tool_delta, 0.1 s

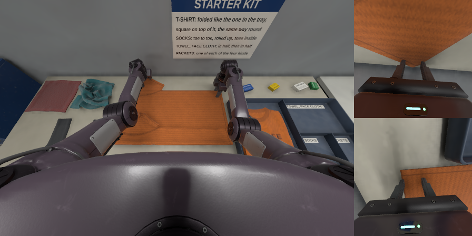R 271 639 515, 0 100 0, 1 0 -100, 46. L -220 635 643, 0 88 48, -100 0 0, 41. Base. Head 0 63. Camera 653, 0 89 45, 100 0 0

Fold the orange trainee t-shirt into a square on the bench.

R500501504500500500496 L501500502500500500499 B500500500 E500500
